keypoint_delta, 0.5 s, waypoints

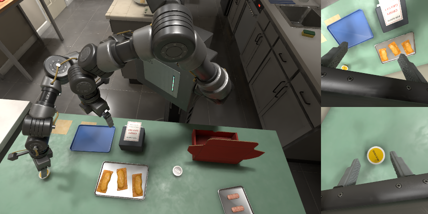R -546 796 208, -33 89 -31, -68 0 74, 66. L -235 569 358, 0 100 0, 77 0 -63, 110. Base. Camera 866, 1 81 58, 100 -2 0

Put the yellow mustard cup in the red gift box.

R499505499496500505505500496 L500500501 B500500500
